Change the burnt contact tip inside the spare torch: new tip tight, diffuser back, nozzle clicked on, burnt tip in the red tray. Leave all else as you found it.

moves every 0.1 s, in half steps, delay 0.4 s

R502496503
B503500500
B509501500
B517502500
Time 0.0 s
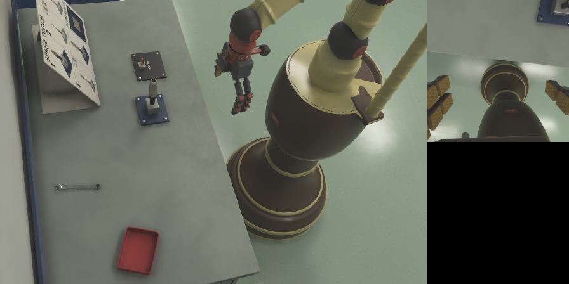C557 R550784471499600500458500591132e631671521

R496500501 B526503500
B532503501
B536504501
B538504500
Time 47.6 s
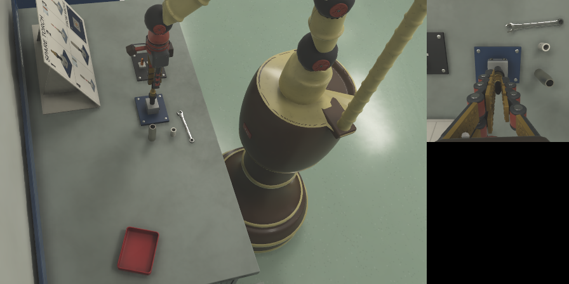C557 R496819504500600500531500405008e576682512

R496496505498384501500
R495496503498380501500
R494496502498380501500
R496496501498380501500
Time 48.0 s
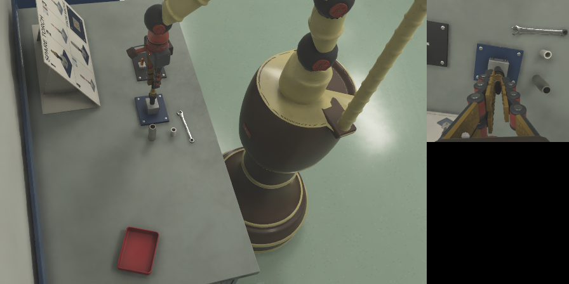C557 R496819504500600500563499422008e575682512

R494496499498378501500
R495496496498378501500
R497496495498378501500
R497496495498380501500
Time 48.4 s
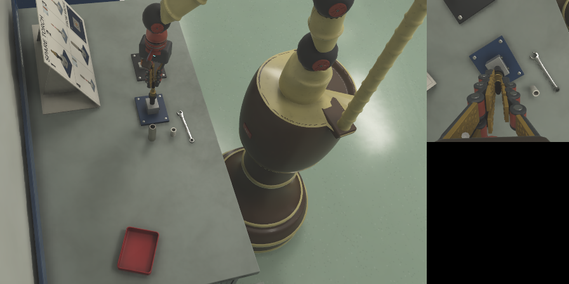C557 R494819505501600500600499499008e574683512

R498496494498380501500
R500496493498378501500
R502496492498378501500
R504496492497380499500
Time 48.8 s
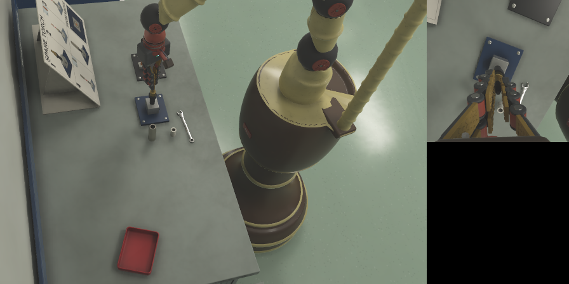C557 R493819504500600500563500578008e574683512

R504496492497380499500
R507496493500378500500
R508496494500378500500
R509496496497380499500
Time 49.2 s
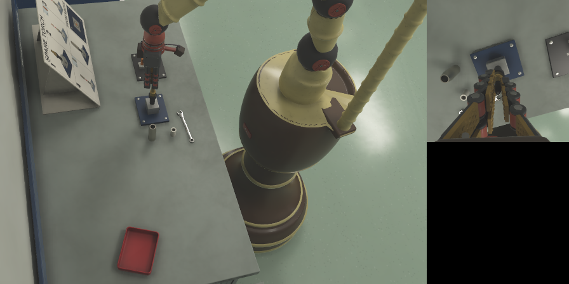C557 R493819503500600500478500598008e574683511

R511496498497380499500
R510496501500378500500
R510496501500378500500
R509496503500380500500
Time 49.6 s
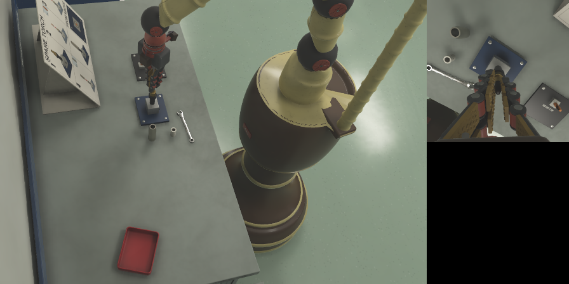C557 R494819502500600500410500544008e574683511

R508496504500380500500
R508496504500378500500
R506496506500378500500
R504498507500386500510
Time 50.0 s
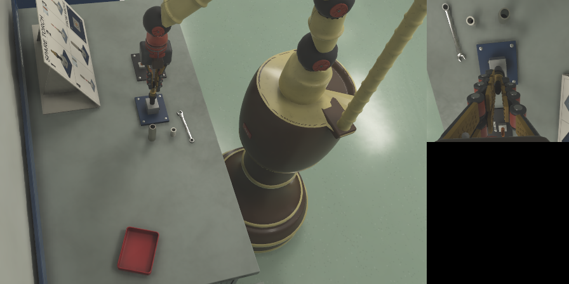C557 R495819502500600500410500457008e576682511

R503498505500428500500
hold
hold
hold
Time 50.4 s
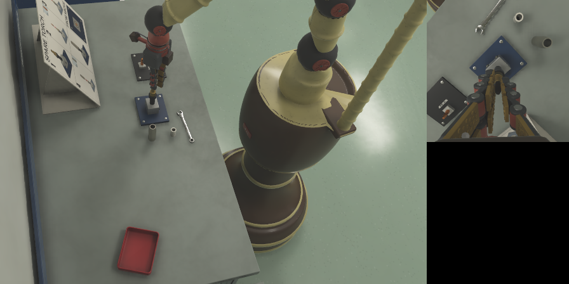C557 R496819503500600500475500403008e576682511

hold
hold
hold
R501496497500550500500
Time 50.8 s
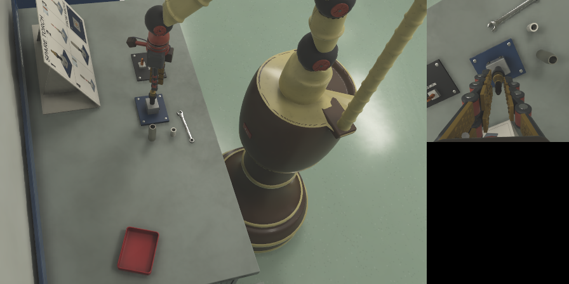C557 R496819503500600500486500401019e576682511

R499496496500598500500
R498496494500618500500
R499496496500622500500
R498498497500622500500
R496498498502622499500
R494498499502620499500
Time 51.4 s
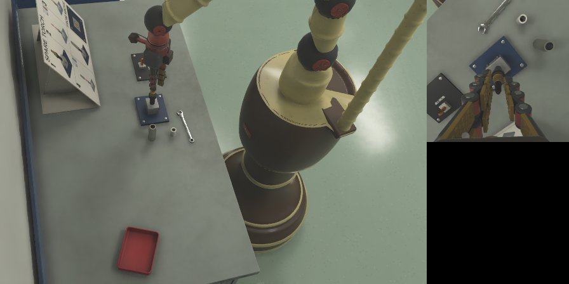C557 R496819502500600500444500417019e576682511

R496496501502620499500
R497496502500622500500
R498496504501622502500
R499498506500620500500
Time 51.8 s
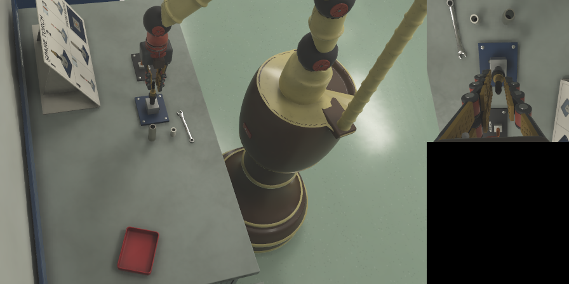C557 R494819502500600500400500493019e575683511

R499498506500620500500
R497498507502622499500
R500496507502622499500
R502496506500622500500
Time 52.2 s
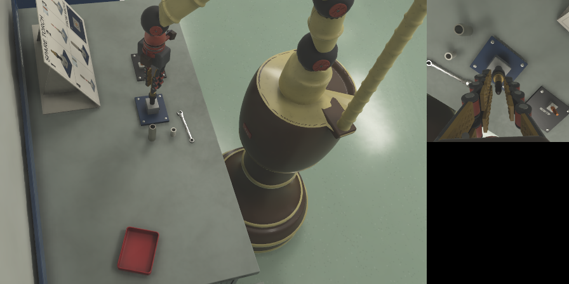C557 R493819502500600500432500573019e574683511

R504496507500620500500
R506496506500620500500
R506496506502622499500
R508498504502622499500
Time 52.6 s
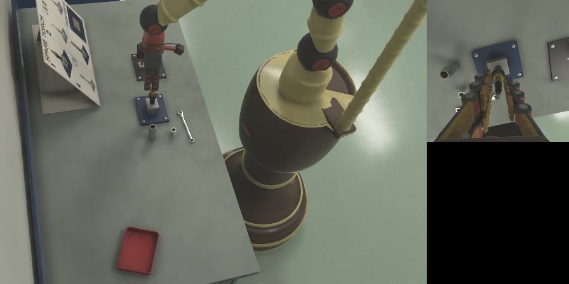C557 R493819503500600500515500599019e574683511

R508498502502620499500
R508496502501620502500
R510496501501622502500
R511496498500622500500
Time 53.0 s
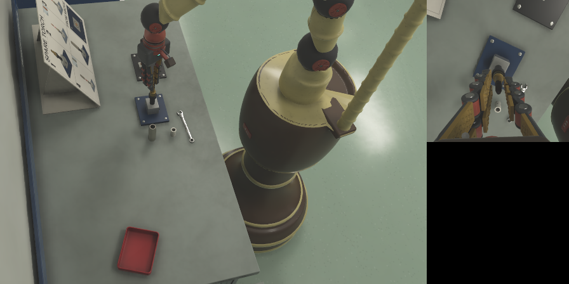C557 R493819505501600500587500550019e574683512

R508498497500620500500
R507498496502620499500
R507498496502614499482
R503496498500572500500
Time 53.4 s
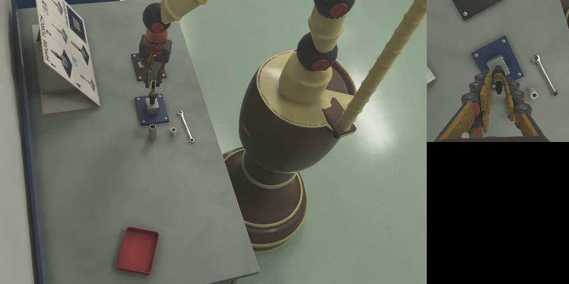C557 R495819505500600500593500463019e576682512

R502496499500526500500
Re489494498
hold
hold
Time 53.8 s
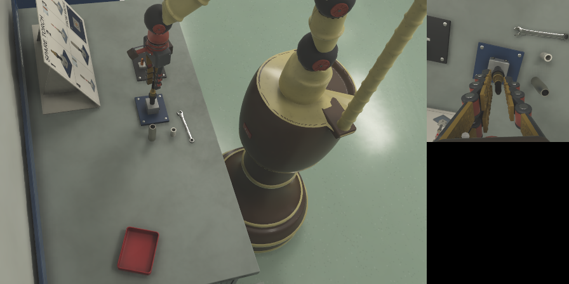C557 R496819504500600500535500406019e576682512

hold
hold
R503498501500492500500
R502498503500450500500
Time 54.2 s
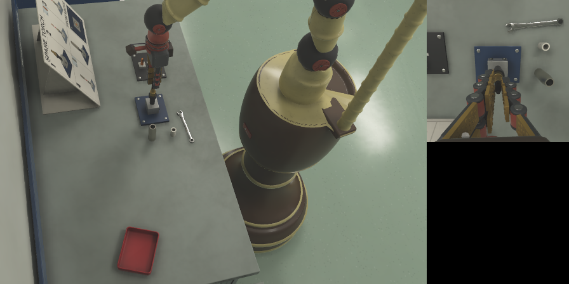C557 R496819504500600500531500405009e575682512

R499498506498406501500
R497498507498384501500
R496498505498380501500
R495498503500378500500
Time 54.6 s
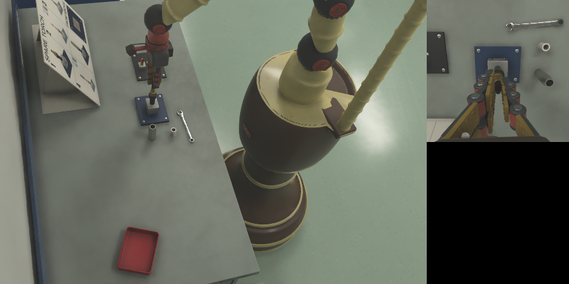C557 R496819504500600500537500407008e575682512

R496498501500378500500
R494498499498378501500
R494496499498380501500
R495496496498380501500
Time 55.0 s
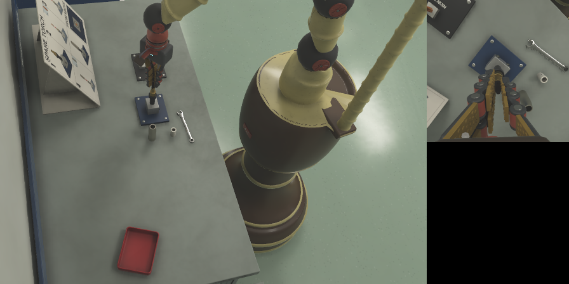C557 R495819505500600499594499467008e574682512

R497496495498378501500
R498496494498378501500
R498496494498380501500
R500496493498380501500
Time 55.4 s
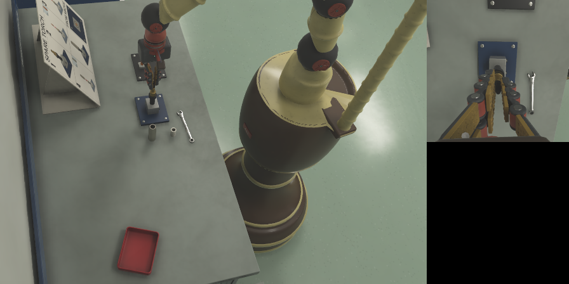C557 R494819504501600500585499553008e574683512

R502496492498378501500
R504496492498378501500
R506496494497380499500
R506496494497380499500
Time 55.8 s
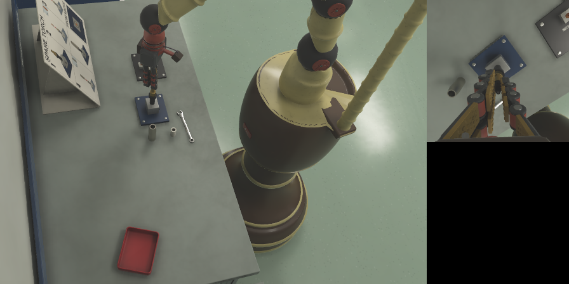C557 R493819503500600500512500599008e573683511

R508496494497378499500
R509496496498378501500
R511496498498380501500
R510496501500380500500
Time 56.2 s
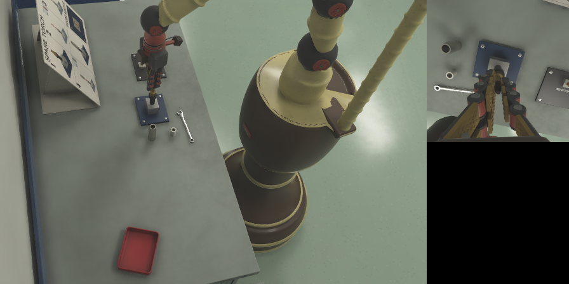C557 R493818502500600500430500571008e574683511

R510496501500378500500
R509496503499378498500
R508496504499380498500
R506496506498380501500
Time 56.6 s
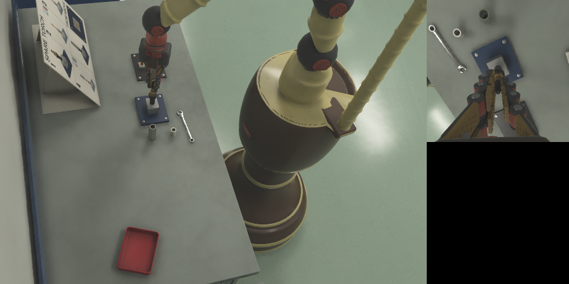C557 R495818502500600500401500490008e575682511

R506498506498386501510
R505498504500428500500
R504498502500474500500
R503498501500496500500
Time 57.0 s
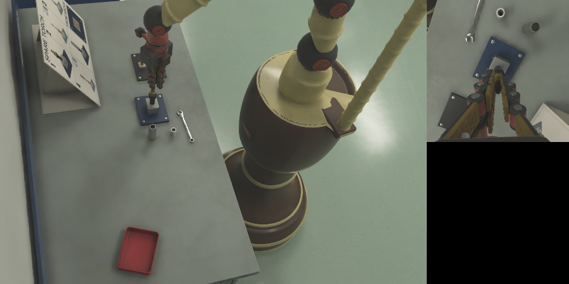C557 R496818502500600500446500416008e576682511

hold
hold
hold
hold
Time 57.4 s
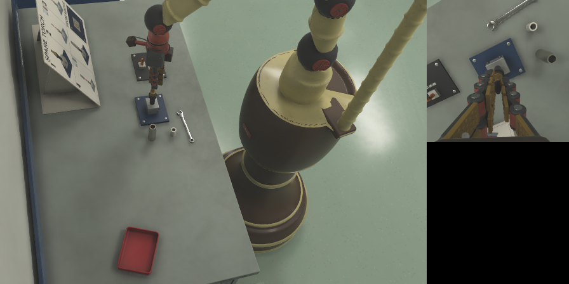C557 R496818503500600499487499401009e576682511

R503496501
hold
hold
R501496497500550500500
R499496496500600500500
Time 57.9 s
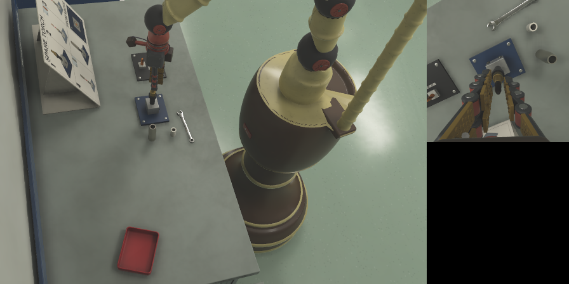C557 R496818503500600500486500401018e576682511

R498498494502620499500
R499498496502620499500
R498498497502620499500
R496496498501622502500
R494496499501622502500
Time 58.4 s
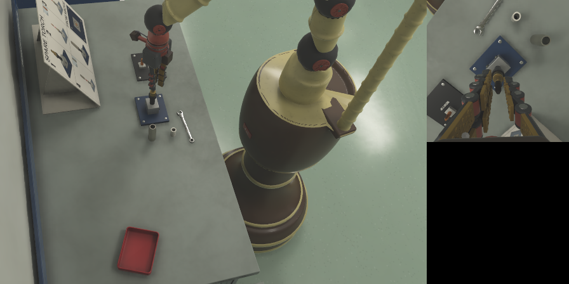C557 R496818502500600499434500425018e576682511

R496496501500620500500
R497498502500620500500
R498498504502622499500
R498498504502622499500
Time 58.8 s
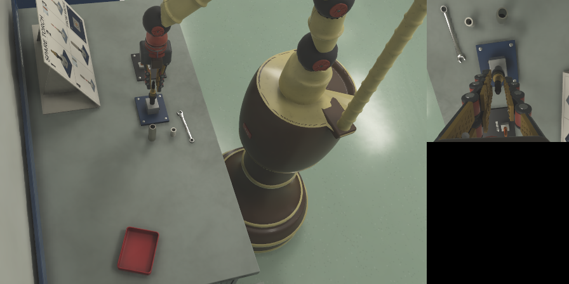C557 R494818502500600500400500504018e575682511

R499496506500622500500
R500496507500620500500
R500496507500620500500
R502496506500622500500
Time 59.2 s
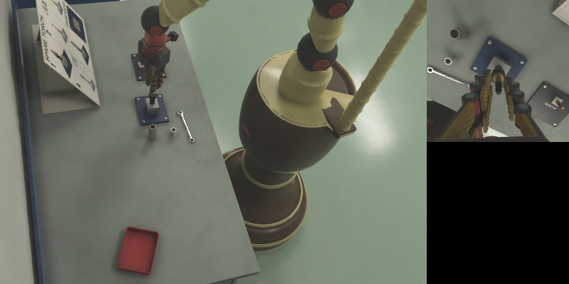C557 R493819502500600500441500581018e574683511

R502496506500622500500
R504496507502620499500
R506498506502620499500
R508498504503622501500
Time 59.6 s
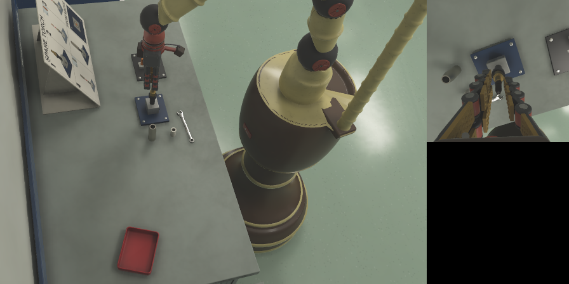C557 R493818503500600499526500597018e574683511

R509496503501622502500
R510496501500620500500
R510498501500620500500
R509498499502622499500
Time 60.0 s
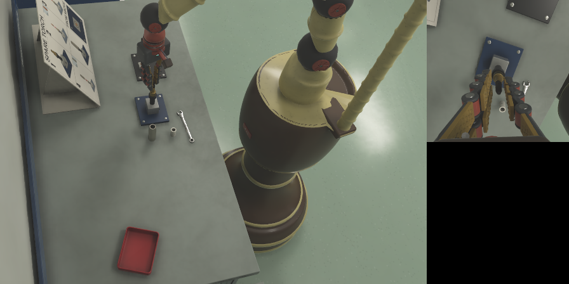C557 R493819505500600500592500540018e574683512

R508496497502622499500e493496497
R507496496500620500500e493496497
R506498494500612500482
R505498497500572500500
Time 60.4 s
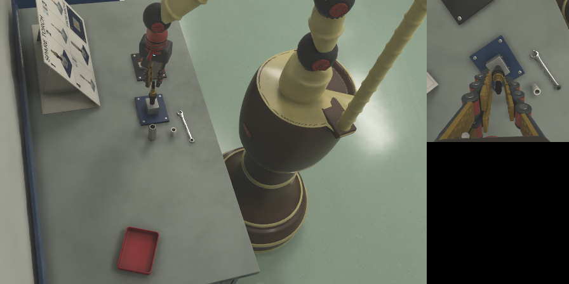C557 R495819505500600500588500453018e575682512

hold
R503496501501504502500
hold
hold
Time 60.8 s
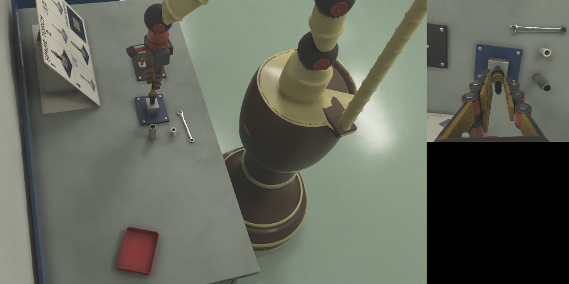C557 R496819504501600499533499406018e575681512

hold
hold
R501496502500492500500
R499496503500450500500
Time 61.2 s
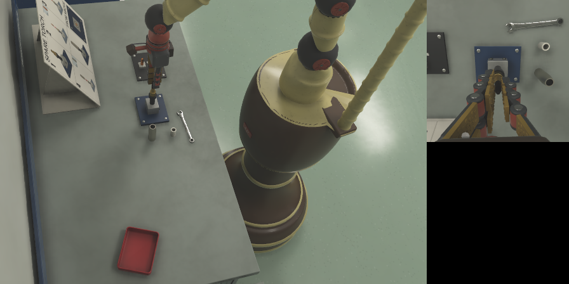C557 R496818504500600500531500405009e576681512

R499496506500406500500
R496496505498384501500
R495496503498380501500
R495496503498378501500
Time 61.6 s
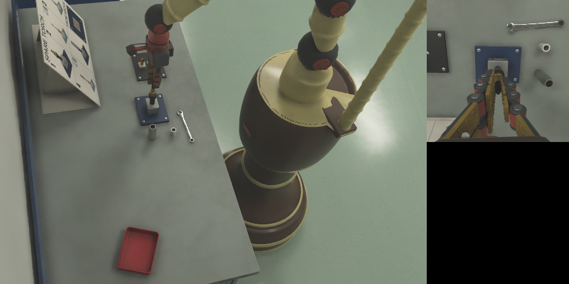C557 R496818504500600500545500411008e575681512

R494496502498378501500
R494496499498378501500
R495496496498380501500
R495496496498380501500
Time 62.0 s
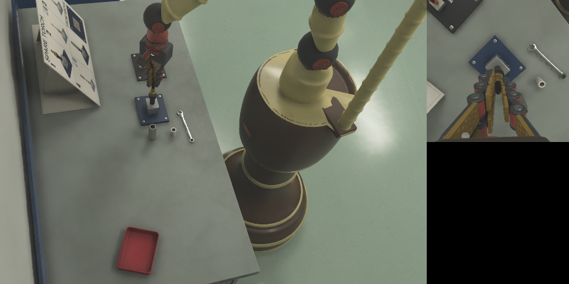C557 R495818505500600500597500478008e575682512

R497496495498378501500
R498496494498378501500
R500496493498380501500
R502496492498380501500
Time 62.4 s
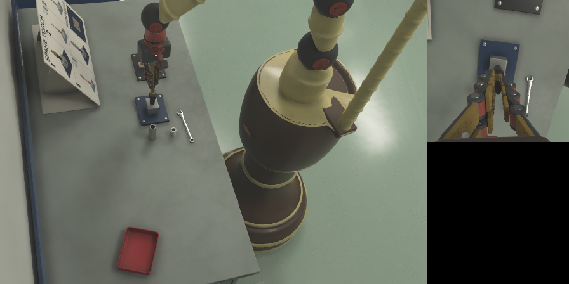C557 R493818505501600500578500562008e573682512

R504496492498378501500
R504496492498378501500
R506496494498380501500
R508496494497380499500
